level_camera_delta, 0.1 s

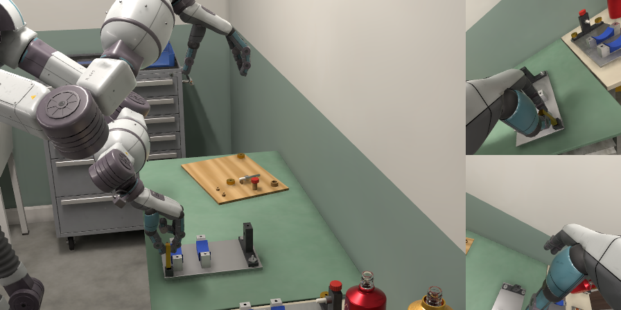R -51 369 1521, 0 100 0, 100 0 3, 119, tips 21 -14 152, 30 130 154, 6 130 155. L -181 799 1376, 1 100 1, -95 1 -30, 0, tips 23 -46 153, 25 -73 154, 9 -56 78. Camera 892, -1 37 93, 100 2 0

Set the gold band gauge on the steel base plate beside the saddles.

R500500500 L500506500500500499500t502486495i502515495m500500500
